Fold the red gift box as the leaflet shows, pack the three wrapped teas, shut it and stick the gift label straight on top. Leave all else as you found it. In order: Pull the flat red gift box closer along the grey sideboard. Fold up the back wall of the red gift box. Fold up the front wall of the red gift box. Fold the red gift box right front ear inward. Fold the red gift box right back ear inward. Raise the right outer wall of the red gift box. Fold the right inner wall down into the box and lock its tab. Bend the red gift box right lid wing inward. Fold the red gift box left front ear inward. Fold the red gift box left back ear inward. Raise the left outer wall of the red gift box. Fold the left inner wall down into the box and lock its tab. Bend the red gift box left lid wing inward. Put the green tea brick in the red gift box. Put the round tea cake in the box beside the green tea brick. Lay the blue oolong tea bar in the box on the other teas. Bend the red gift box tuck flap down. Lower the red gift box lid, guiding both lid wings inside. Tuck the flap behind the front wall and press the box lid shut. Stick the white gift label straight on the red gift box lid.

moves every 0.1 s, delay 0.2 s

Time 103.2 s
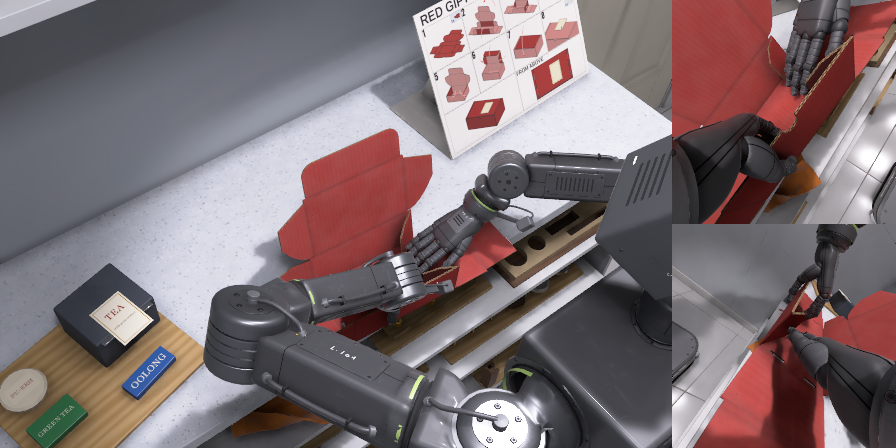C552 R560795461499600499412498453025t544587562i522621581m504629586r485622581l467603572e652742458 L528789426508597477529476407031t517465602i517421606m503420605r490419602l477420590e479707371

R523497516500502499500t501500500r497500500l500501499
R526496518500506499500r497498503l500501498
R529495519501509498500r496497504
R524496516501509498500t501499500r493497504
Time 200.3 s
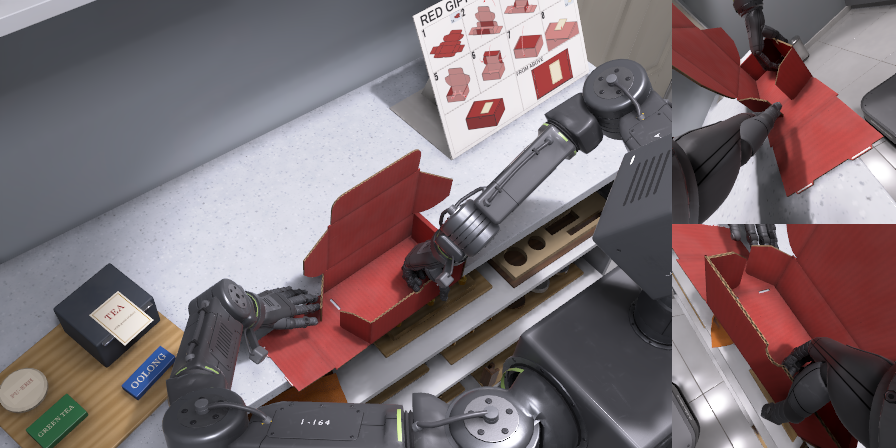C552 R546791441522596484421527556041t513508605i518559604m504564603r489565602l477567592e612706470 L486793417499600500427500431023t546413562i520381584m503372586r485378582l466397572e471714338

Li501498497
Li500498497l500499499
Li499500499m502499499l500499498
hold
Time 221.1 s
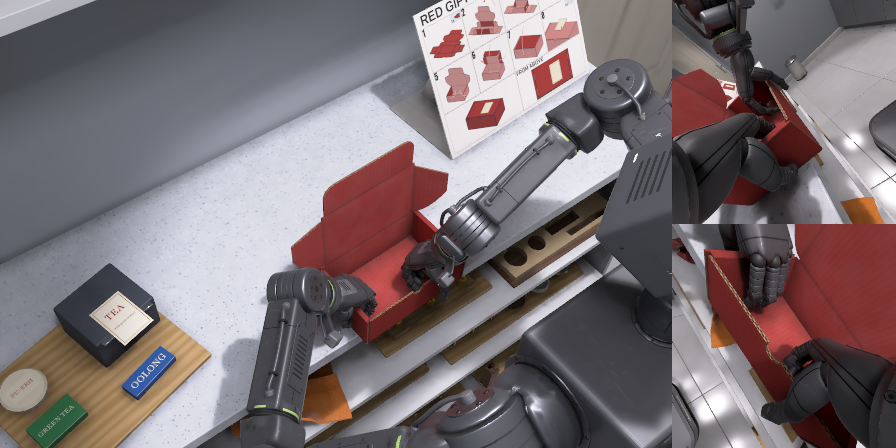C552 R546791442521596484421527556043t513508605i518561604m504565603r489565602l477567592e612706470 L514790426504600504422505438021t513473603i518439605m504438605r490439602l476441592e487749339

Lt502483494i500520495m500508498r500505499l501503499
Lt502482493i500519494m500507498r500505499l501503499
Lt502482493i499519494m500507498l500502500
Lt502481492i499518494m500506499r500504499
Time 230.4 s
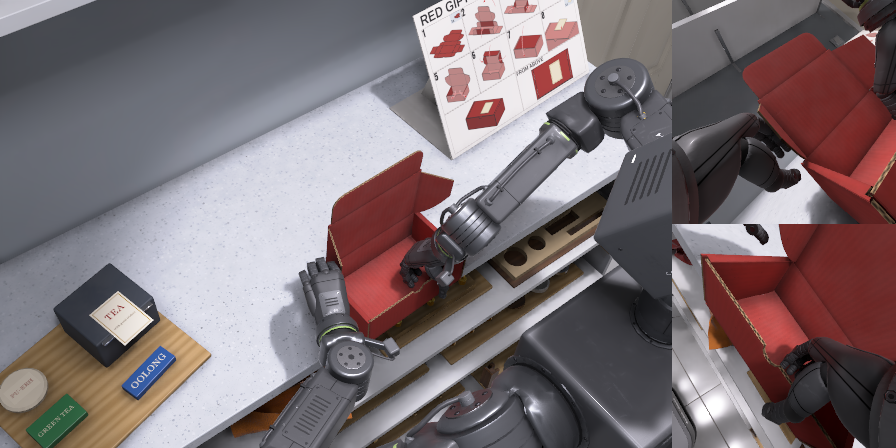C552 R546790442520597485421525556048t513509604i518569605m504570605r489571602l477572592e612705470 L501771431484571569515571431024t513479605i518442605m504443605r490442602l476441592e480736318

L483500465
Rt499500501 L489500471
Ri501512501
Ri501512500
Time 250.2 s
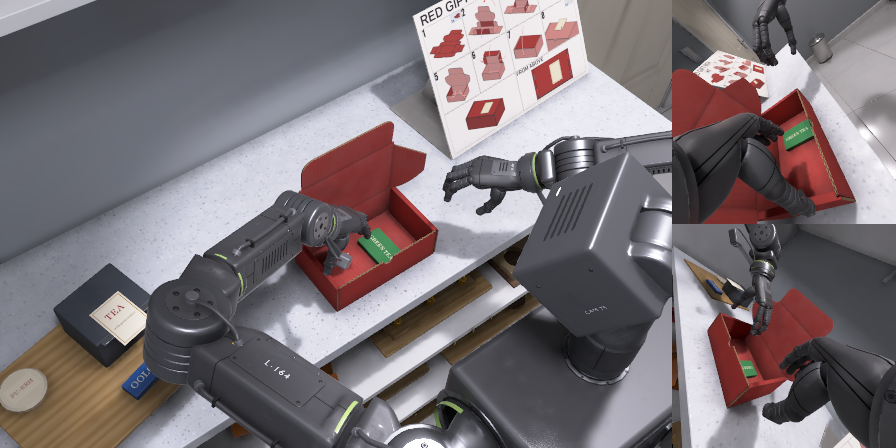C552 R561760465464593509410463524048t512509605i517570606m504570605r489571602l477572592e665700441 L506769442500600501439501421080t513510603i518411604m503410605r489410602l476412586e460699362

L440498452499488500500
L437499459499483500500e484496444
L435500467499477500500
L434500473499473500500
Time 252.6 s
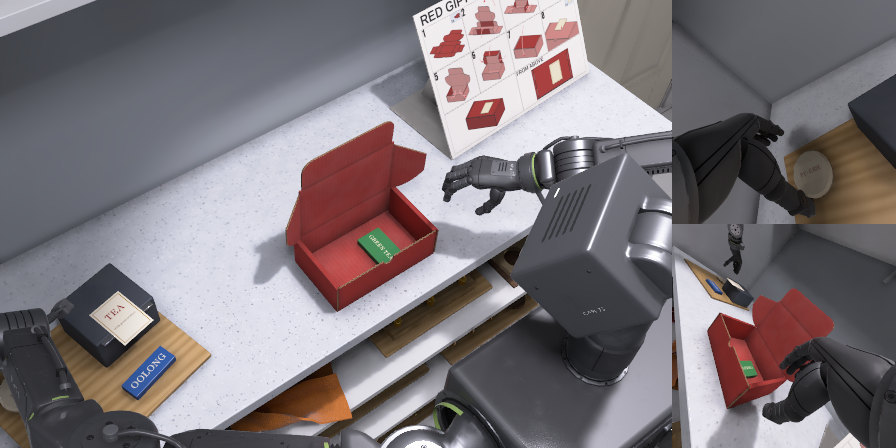C552 R560760465464593509410463524048t512509605i517570606m504570605r489571602l477572592e665700441 L382768393501600501590499457080t513510603i518411604m503410605r489410602l476412586e450701328

hold
hold
hold
hold
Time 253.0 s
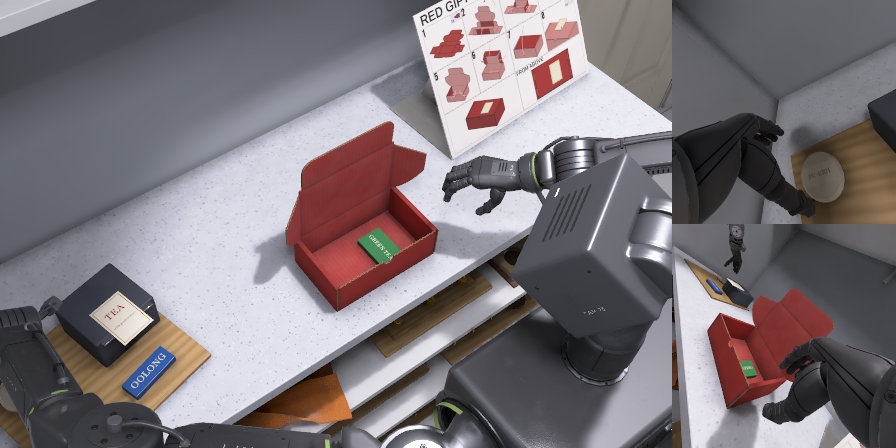C552 R560760465464593509410463524048t512509605i517570606m504570605r489571602l477572592e665700441 L381768393500600500591500459080t513510603i518411604m503410605r489410602l476412586e450701329

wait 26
L501502499
L502516499
L503533499e502514511
L503544499e503521515
L503546500e505523516
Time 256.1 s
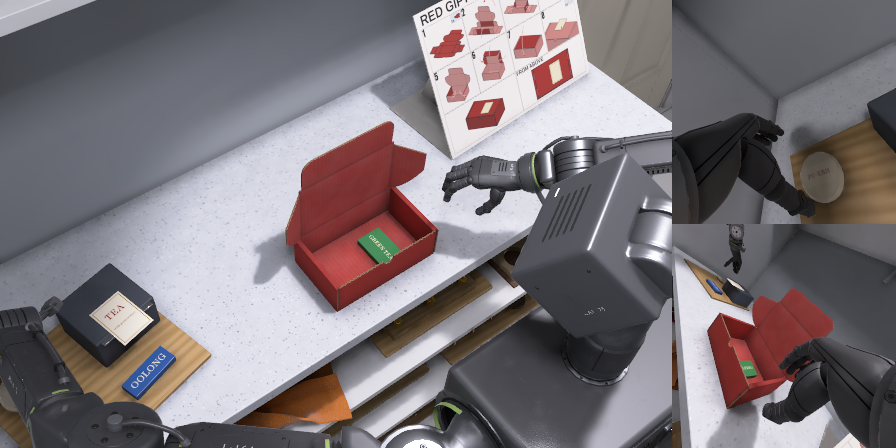C552 R560760465464593509410463524048t512509605i517570606m504570605r489571602l477572592e665700441 L381771393500600500591500459080t513510603i518411604m503410605r489410602l476412586e450703331

L502541499e505523516
L502534499
L502522499
hold
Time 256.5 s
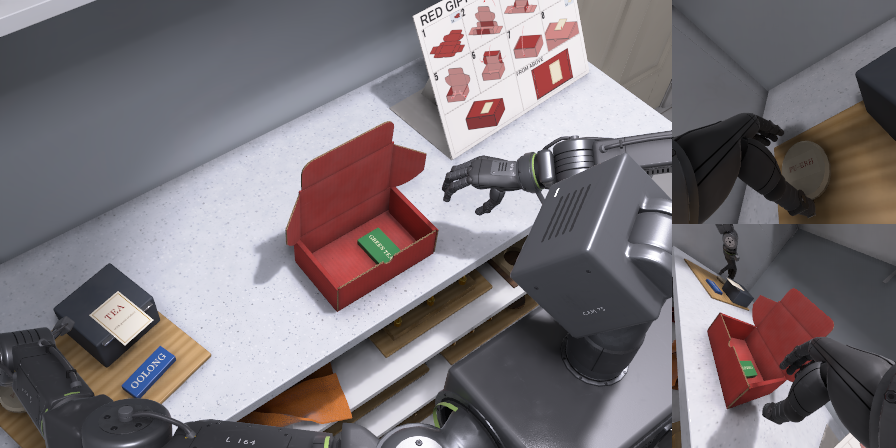C552 R560760465464593509410463524048t512509605i517570606m504570605r489571602l477572592e665700441 L381785393500600500591499459080t513510603i518411604m503410605r489410602l476412586e451710335

hold
hold
hold
hold
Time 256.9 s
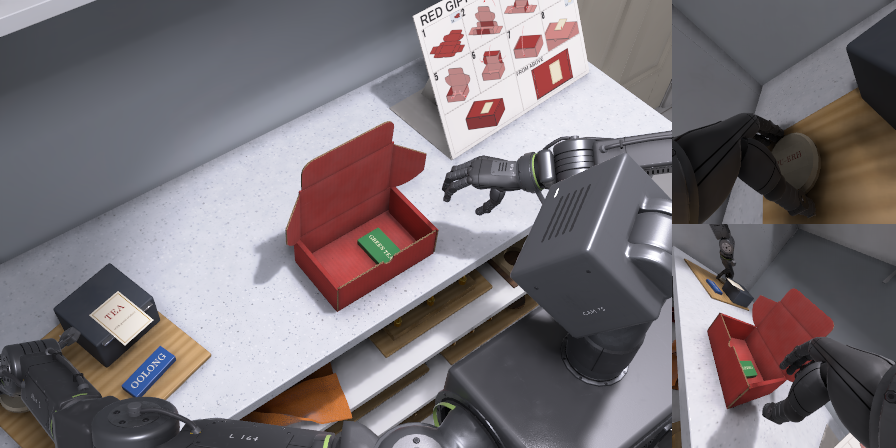C552 R560760465464593509410463524048t512509605i517570606m504570605r489571602l477572592e665700441 L381790393500600500591500459080t513510603i518411604m503410605r489410602l476412586e452712337

hold
L502499500
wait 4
Lt499489502i500508501m500505500r500504500l500503502
Lr500505500
Li500507501l500503502
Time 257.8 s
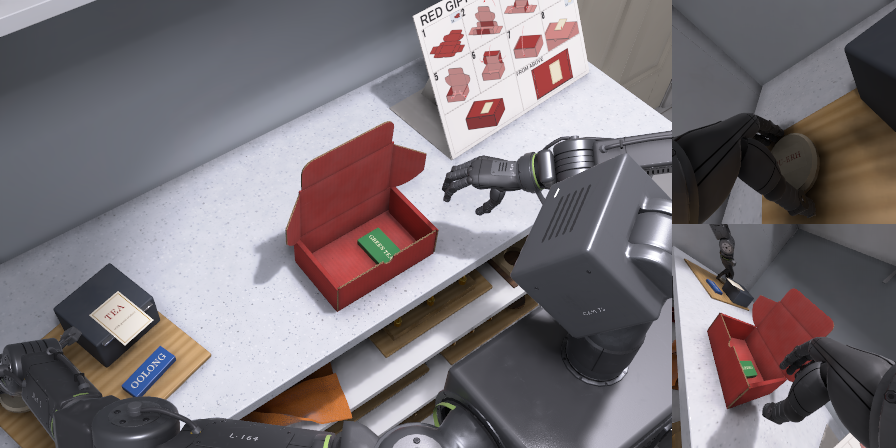C552 R560760465464593509410463524048t512509605i517570606m504570605r489571602l477572592e665700441 L382790393500600500591500459080t513510603i518411604m503410605r489410602l476412586e452712337

Lt500499500i500501500m500504500r500504500l500504502
Lm500504500r500504500
Lm500505500r500504500l500503502
Lm500505500r500504500
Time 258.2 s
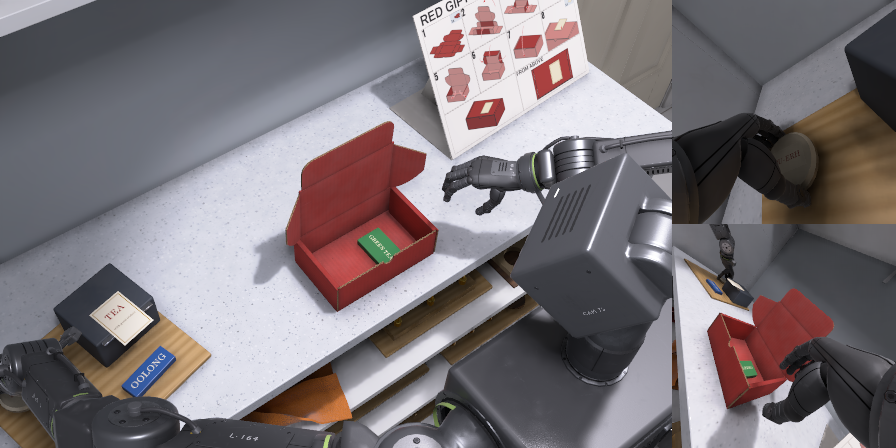C552 R560760465464593509410463524048t512509605i517570606m504570605r489571602l477572592e665700441 L382790393500600500591500459073t512503604i518417605m503417605r489417602l476417589e452712337

Lm500505500r500504500l501503501
Lt500493501i499503501m501500500r500504500l501503501
Lt500488501i499506501l500502501
Lt500484501i500507501m500501500
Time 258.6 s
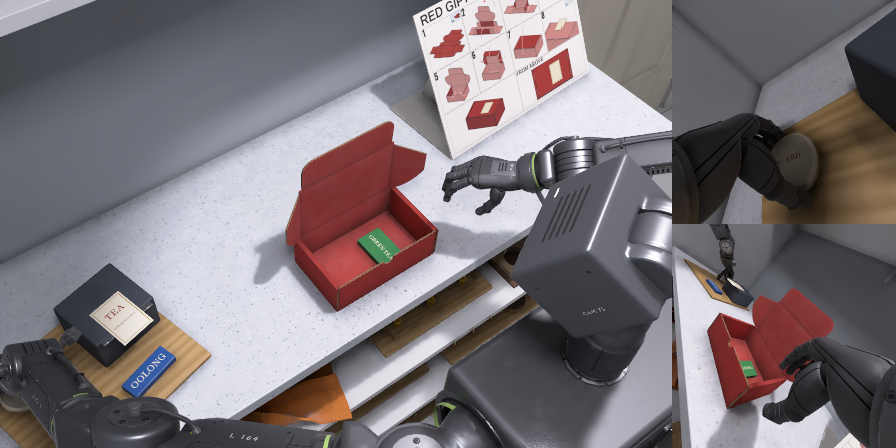C552 R560760465464593509410463524048t512509605i517570606m504570605r489571602l477572592e665700441 L382790393500600500591500459072t513504604i518418605m503420605r489422602l477423591e452712337

Lt500486501i500508501m500504500
Lm500505500r500501500
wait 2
L501480499
L502461500
L504445500501501500500
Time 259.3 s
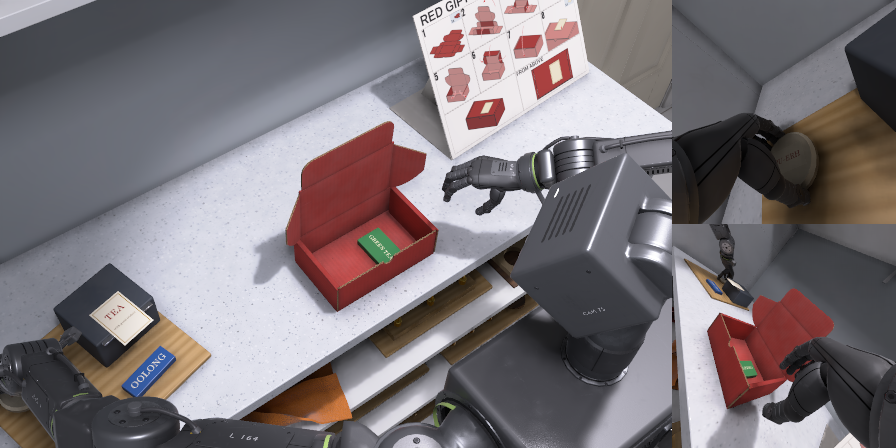C552 R560760465464593509410463524048t512509605i517570606m504570605r489571602l477572592e665700441 L382790393500600500591500459070t512501604i518418605m503418605r489423602l477423591e452712336

L510443501501504500500
L527454506500512500500e498472472
L546470512500521500500e498477472
L563485518500529500500
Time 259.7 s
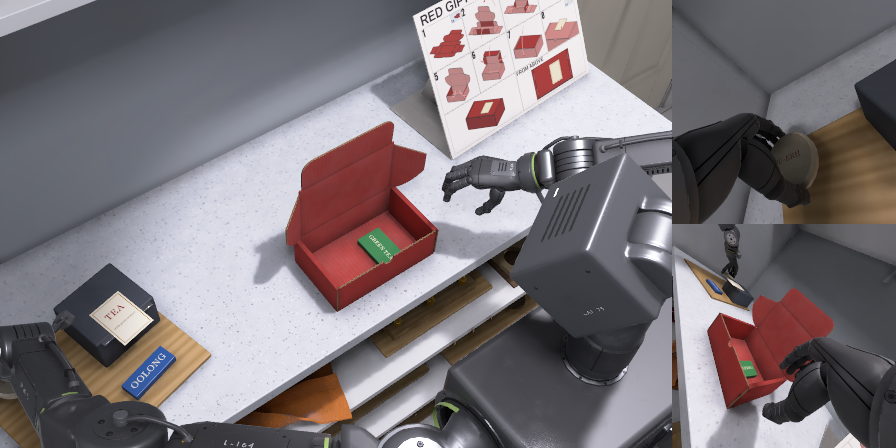C552 R560760465464593509410463524048t512509605i517570606m504570605r489571602l477572592e665700441 L383774393500600500590500457070t512501604i518418605m503418605r489423602l477423591e450702328

L571494520500533500500
L575497521500534499500
L576499521500535499500
L576499521500535499500e501497492
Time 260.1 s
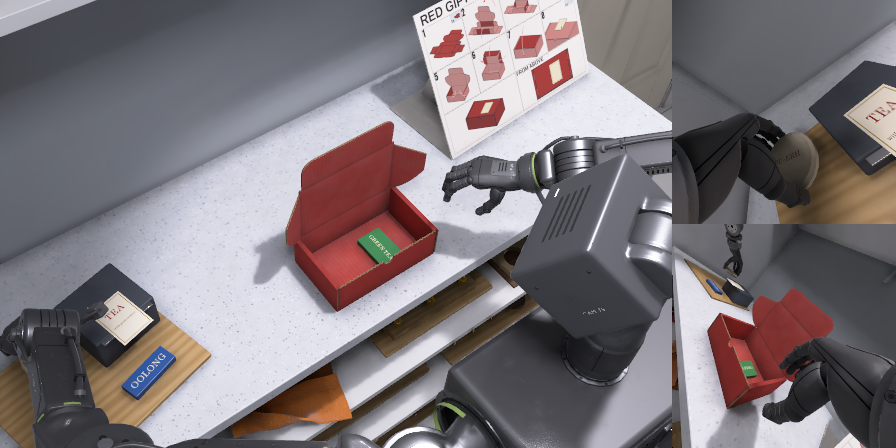C552 R560760465464593509410463524048t512509605i517570606m504570605r489571602l477572592e665700441 L402769399499600500573501432070t512501604i518418605m503418605r489423602l477423591e450698319

L576500521500535499500e500496501
L575500521500535499500
L576500521500535499500
L576500521500535499500
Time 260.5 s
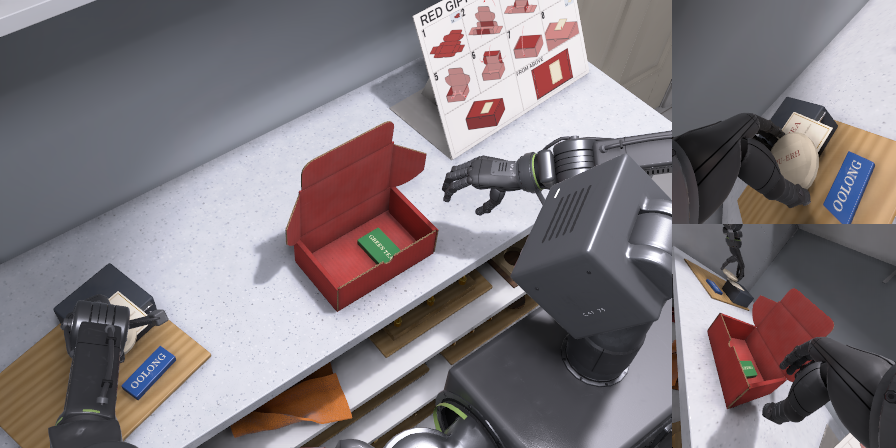C552 R560760465464593509410463524048t512509605i517570606m504570605r489571602l477572592e665700441 L425768407499600500542500409070t512501604i518418605m503418605r489423602l477423591e450697317

L576500521500535499500e499499521
L575500521500534499500e500498525
L575500522500534499500t502488501e501497532
L575500522500534499500e502500537
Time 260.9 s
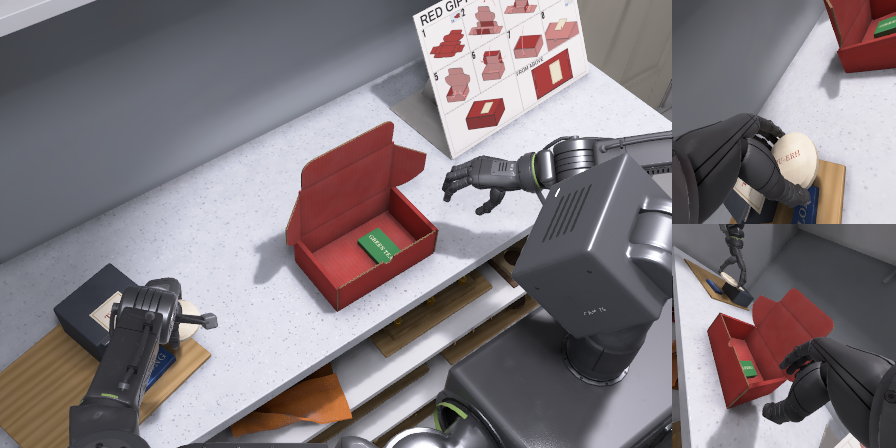C552 R560760465464593509410463524048t512509605i517570606m504570605r489571602l477572592e665700441 L449768414499600500505500400070t512501604i518418605m503418605r489423602l477423591e450696322

L576500522500535499500e503503539
L575500523500533499500e506504545
L573501525501530499500e508504547
L567501531501523499500t499488501m500504500e513505555
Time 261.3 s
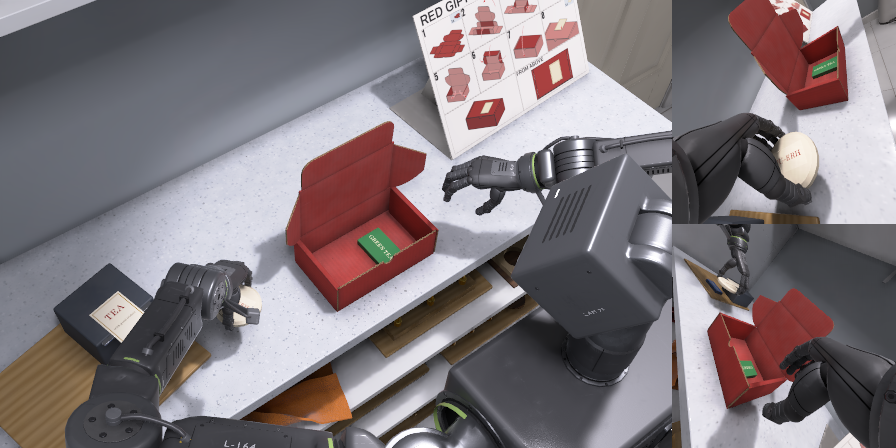C552 R560760465464593509410463524048t512509605i517570606m504570605r489571602l477572592e665700441 L473768421499600499468499405070t514501605i518418605m503419605r489424602l477423591e451696334

L561501537501517499500e517504557
L556502542500511500500
L554503543500508500500
L551505545500506500500
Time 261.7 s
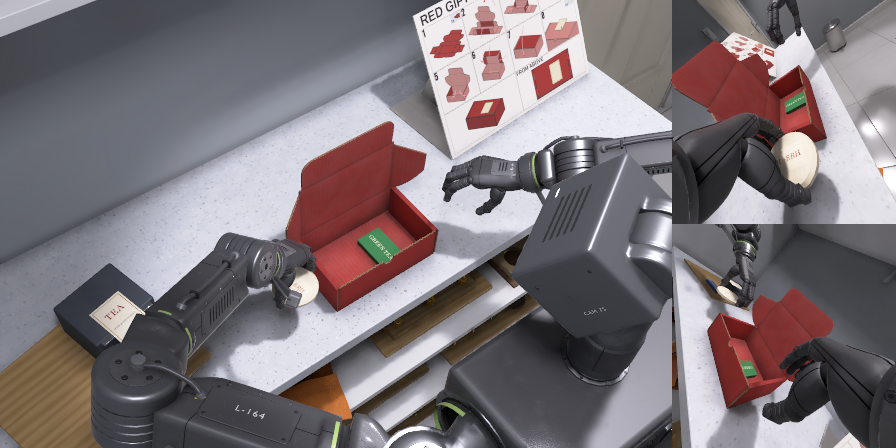C552 R561760465464593509410463524048t512509605i517570606m504570605r489571602l477572592e665700441 L494769432500600500445500417070t513501605i518418605m503419605r489424602l477423591e455697352

L545510544501505499500
L531522540e529522542
L516534533501502499500
L505543521
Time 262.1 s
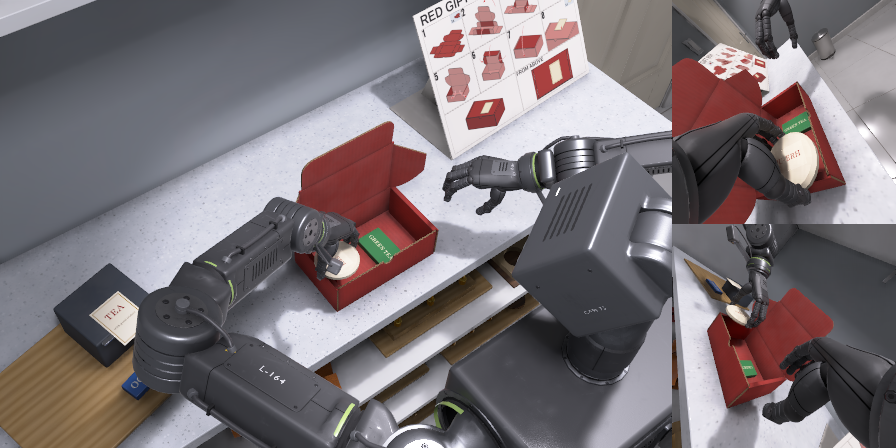C552 R561760465464593509410463524048t512509605i517570606m504570605r489571602l477572592e665700441 L509771447500600499439499421070t513501605i518418605m503419605r489424602l477423591e464701369

L500546510
L499542502
L499534499
L500521498
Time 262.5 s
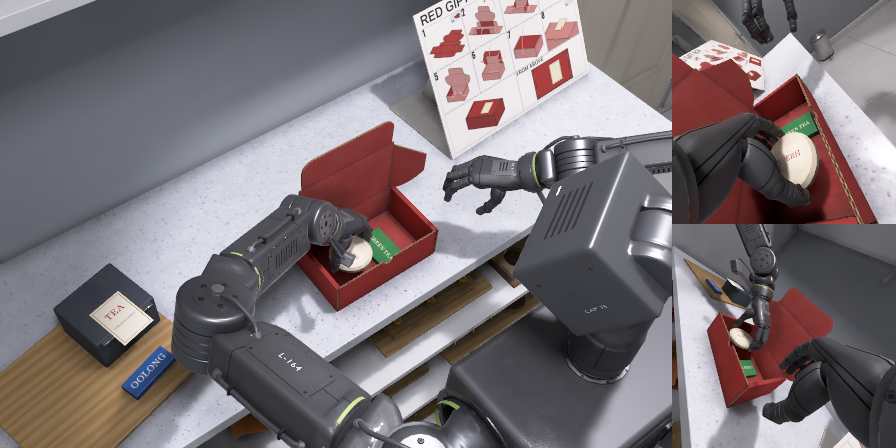C552 R561760465464593509410463524048t512509605i517570606m504570605r489571602l477572592e665700441 L512784454501600499438500422070t513501605i518418605m503419605r489424602l477423591e470712374

hold
Lt500486501
L499509499
L499509499498500502500
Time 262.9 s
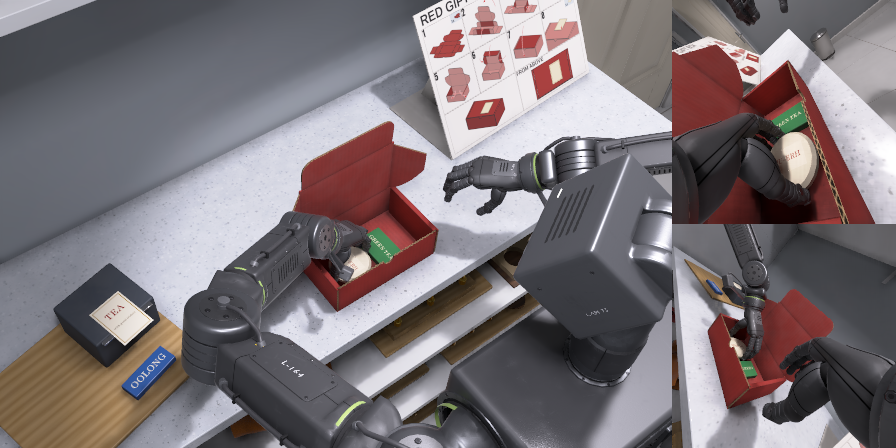C552 R561760464464593509410463523048t512509605i517570606m504570605r489571602l477572592e665700441 L512789454502600502438502422070t513501605i517417605m503418605r489424602l477423591e470715374

hold
hold
Lt500494501i500504501m500502500
Lt500501500i500501500m500501500
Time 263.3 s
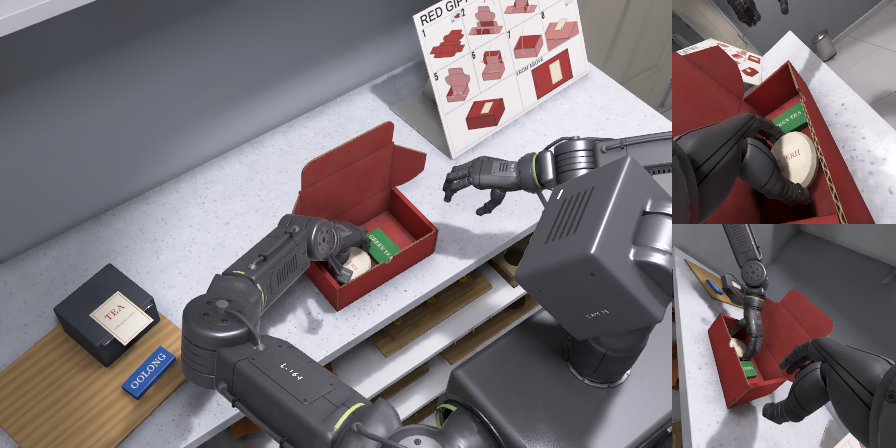C552 R561760465464593509410463524048t512509605i517570606m504570605r489571602l477572592e665700441 L512789454502600503438503422070t513500605i518417605m503418605r489423602l477423591e470716374

Li500499500m500499500r500499500l500499500
Lt500501500i500498500m500498500r500498500l500498499
L501508499t500501500i500497500m500497500r500497500l500497499
Lt500502500m500497500r500496500l500496499
Lt500506499i499494499m500495500r500490500l500493497
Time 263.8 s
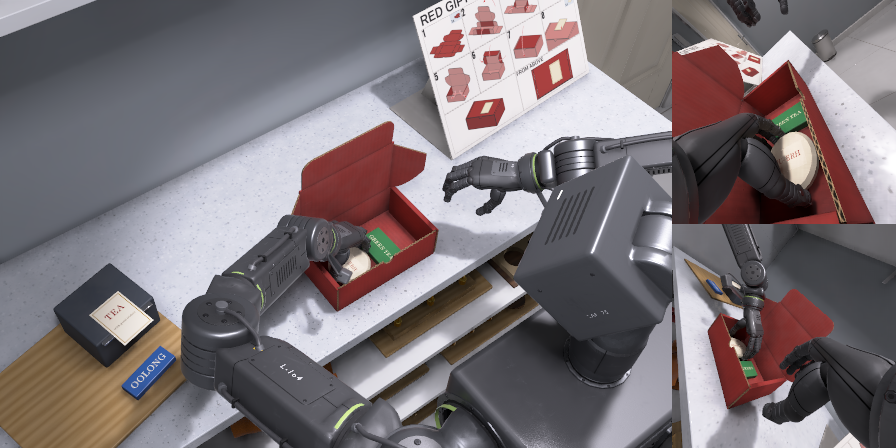C552 R561760465464593509410463523048t512509605i517570606m504570605r489571602l477572592e665700442 L511789454502600503438504422074t513503605i518416605m503417605r489422602l477423591e470716373

Lt500506499r500490500l500493497
Li499497499l500494497
Ll499496498
Li500501500
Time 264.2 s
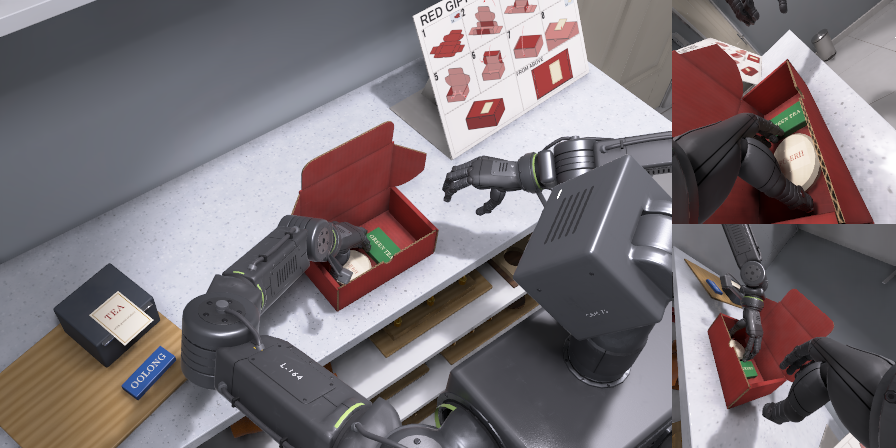C552 R561760465464593509410463524048t512509605i517570606m504570605r489571602l477572592e665700441 L512790454502600502438503422080t513509604i518409603m503412605r489412602l477416588e470716374

Li500501500
Li501501500m501498500
hold
L501497499
L502484499e500484504
L504466497i501500500e496471502
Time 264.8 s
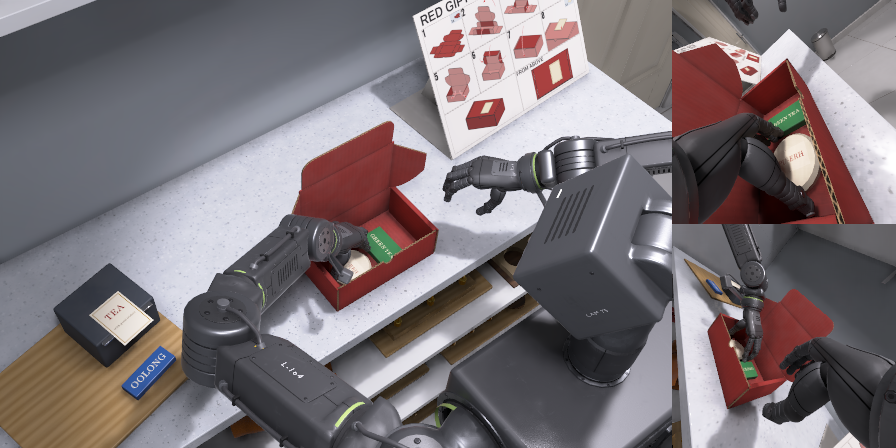C552 R561760465464593509410463524048t512509605i517570606m504570605r489571602l477572592e665700441 L512790454502600502438503422080t513509604i517411604m503412605r489411602l476413586e470716374

L506449493499501501500e491461496
L500445482i500498499m500501500e484461486
L487453469e477466473
L471467458499498500500
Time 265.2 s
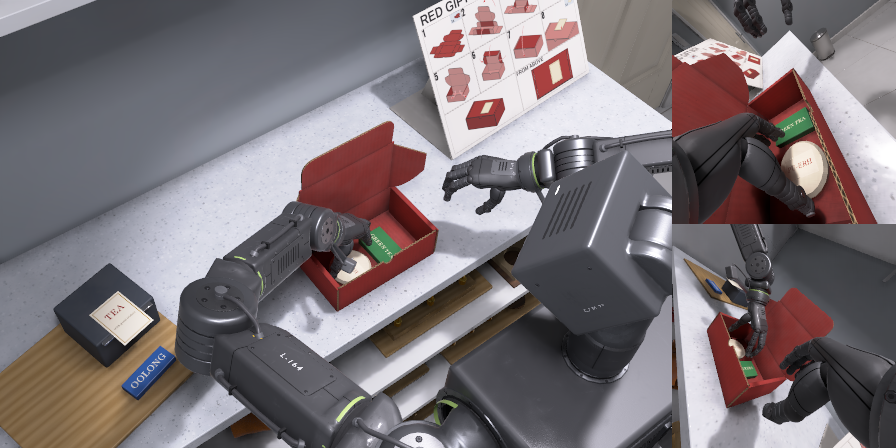C552 R561760465464593509410463524048t512509605i517570606m504570605r489571602l477572592e665700441 L513780454500600501438501422080t513509604i518414605m504410605r489411602l476413586e468705373

L457482452499496500500
L449491449499493500500
L445496448500492500500e472496439
L444497451500488500500e477495439
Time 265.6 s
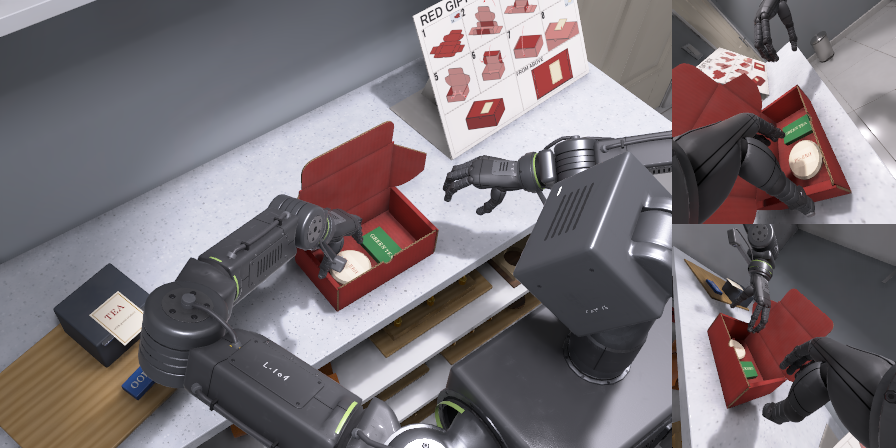C552 R561760465464593509410463524048t512509605i517570606m504570605r489571602l477572592e665700441 L504769441500600500439500421080t513509604i518416606m504411605r489411602l476413586e458698358

L444499456500482500500e482494441
L446499462501475500500e488493448
L448500468501469500500
L450499472502467500500
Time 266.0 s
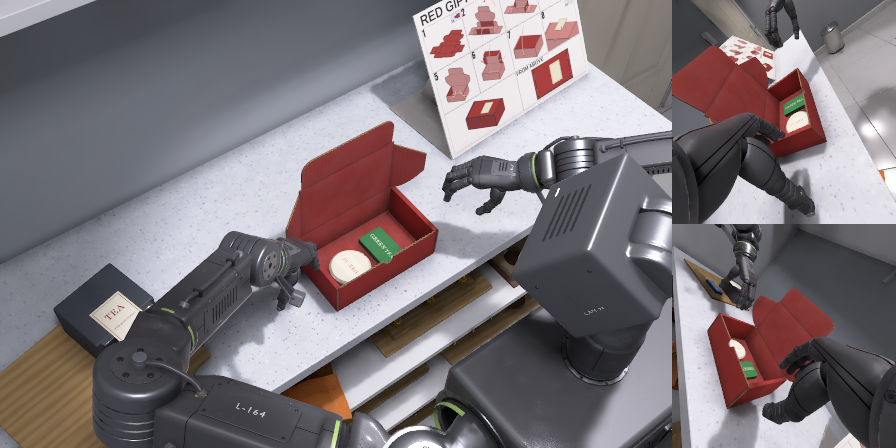C552 R561760465464593509410463524048t512509605i517570606m504570605r489571602l477572592e665700441 L486768426500600501452501412080t513509604i518416606m504411605r489411602l476413586e451696339

L451499474502466500500
L452499475502466500500
L452500475502465501500
L452500476502465501500
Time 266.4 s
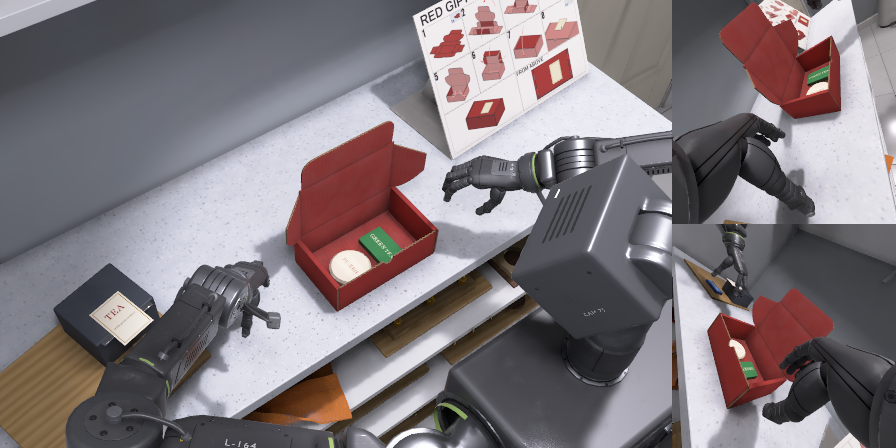C552 R560760465464593509410463524048t512509605i517570606m504570605r489571602l477572592e665701441 L470768417499600503486503401080t513509604i518416606m504411605r489411602l476413586e450696324

L452500476502465501500
L452499476502466501500e502506476
L452499476502466501500e502504480
L452499476502465501500
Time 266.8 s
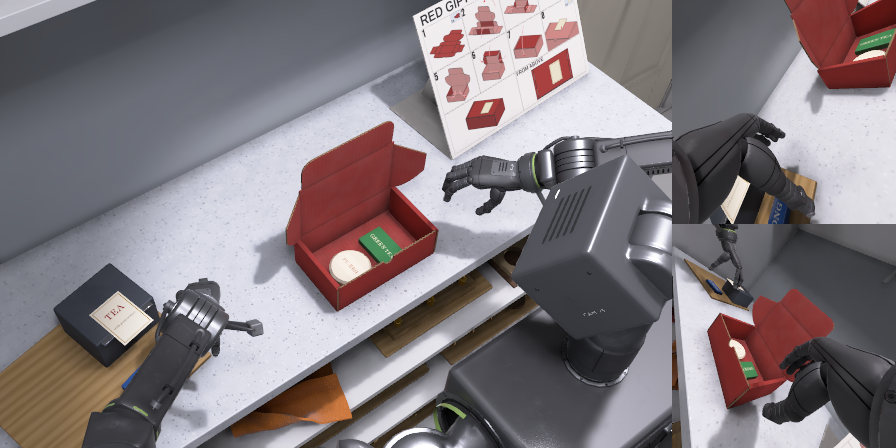C552 R560760465464593509410463524048t512509605i517570606m504570605r489571602l477572592e665701441 L454768409498600504525505403080t513509604i518416606m504411605r489411602l476413586e450700314

L452500476502465501500
L453500476502465501500
L453500476502465501500
L461499480502471501500
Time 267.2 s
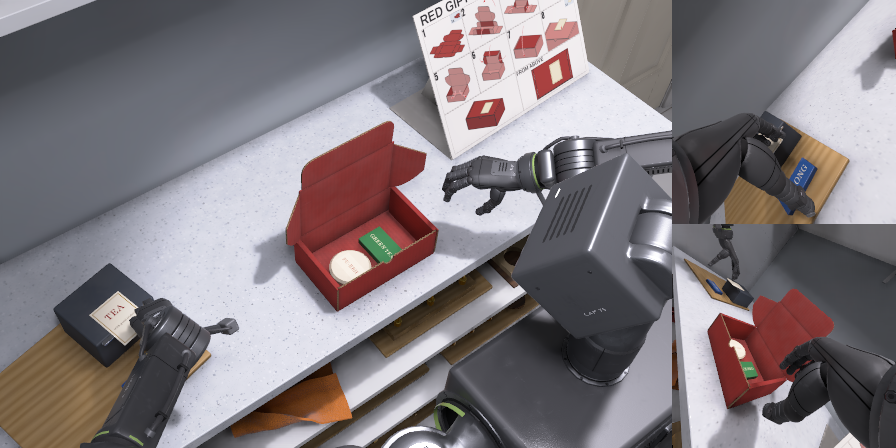C552 R560760465464593509410463524048t512509605i517570606m504570605r489571602l477572592e665700441 L439768402495600505560507420080t513509604i518416606m504411605r489411602l476413586e451701308

L475500486
hold
L497500497500497500500
hold
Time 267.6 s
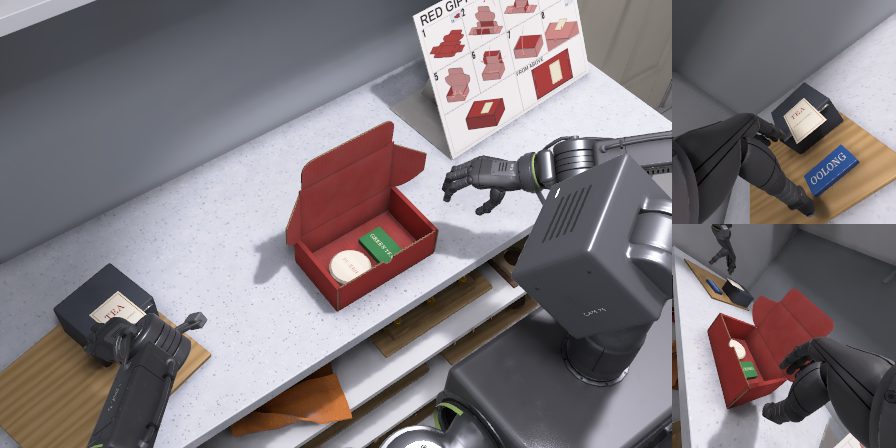C552 R560760465464593509410463524048t512509605i517570606m504570605r489571602l477572592e665700441 L427768396493600506580509441080t513509604i518416606m504411605r489411602l476413586e452702307

hold
L502500499t500498501i500499500m500503500r500502500l501502501
L503500499t500492501i500505500m500508500r500508500l501506503
L503501498t500488501i500509500m500512500r500511500l501509504
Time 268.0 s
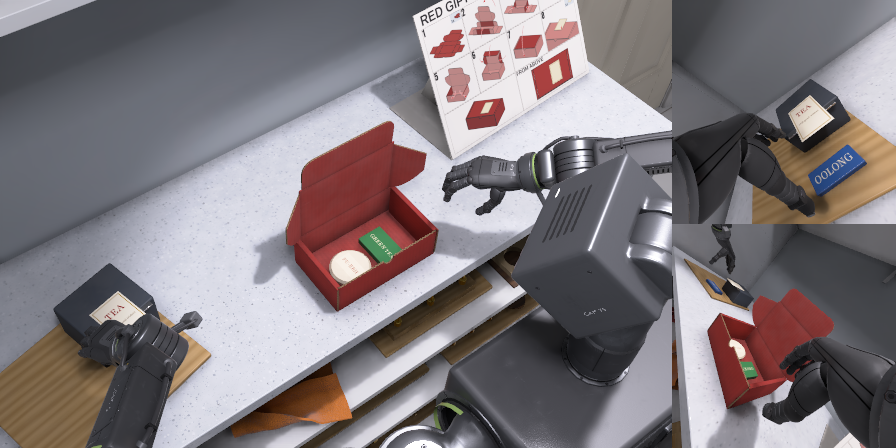C552 R560760465464593509410463524048t512509605i517570606m504570605r489571602l477572592e665700441 L426768395493600505581509442080t513509604i518416606m504412605r489411602l476414587e452702307

L503501498500501500500i500509499m500512500r500511500l500508504
L503501498i500508499m500512500r500511500l500508503
L504501498t500496499i500503500m500505500r500504500l500507501
L504501498t500497498i500505500m500505500r500504500l500505501
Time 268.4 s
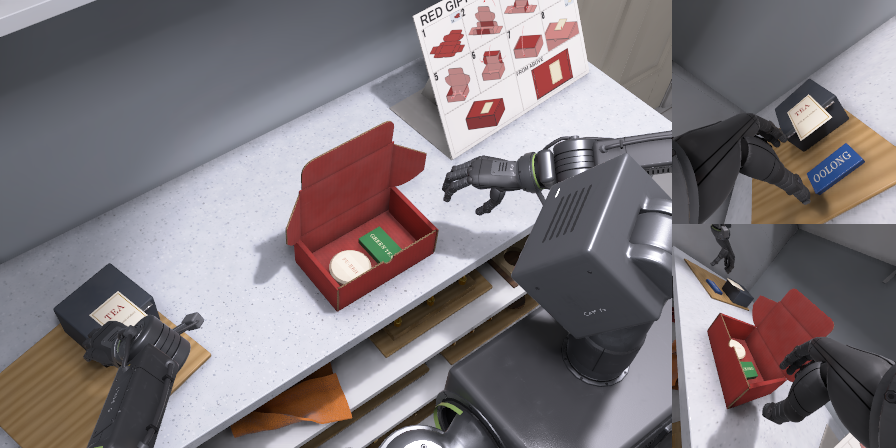C552 R560760465464593509410463524048t512509605i517570606m504570605r489571602l477572592e665700441 L427769395493600505581509442058t513497606i518426605m504426605r489425602l477423591e452702307

L504501497t500501500i500502500m499501500r500504500l500502499
Lt500498500i500505500m500504500l499499499
L503502497i500501500m500501500r500501500l499495498
L502511498r500501500l499497498
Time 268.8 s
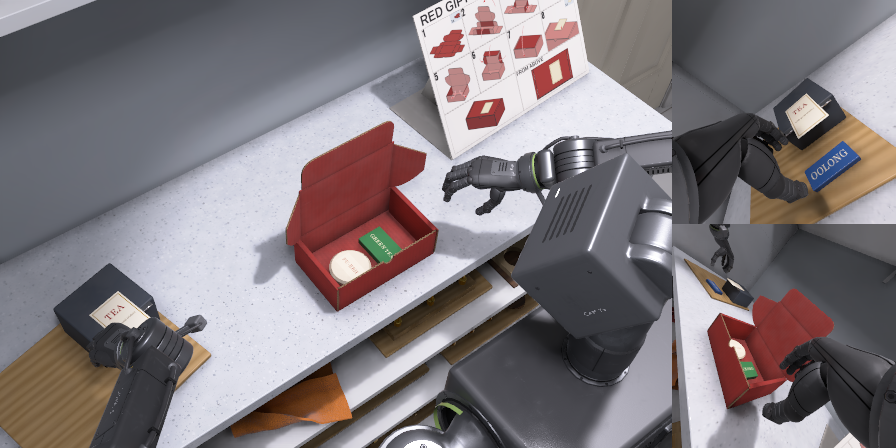C552 R560760465464593509410463524048t512509605i517570606m504570605r489571602l477572592e665700441 L428769395493600505581509442053t513496605i517430605m503430605r489430602l478432593e452702306

L502522499t500497500l499497498e498503509
L501531500t500501500i500501500l499498499
L500534500t500496500i500503500m500501500l499498498
L499533500t500499500i501500500m499500500l500495498
